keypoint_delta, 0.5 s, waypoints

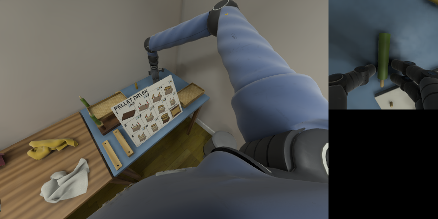R -81 677 793, 0 100 0, 25 -1 -97, 30, tips 0 -27 176, 15 25 178, -15 26 178. Base. Camera 1480, 0 80 60, 100 0 0

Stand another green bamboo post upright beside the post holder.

R501502500504499488498499514t500507500i500491500m500493500 B500500500
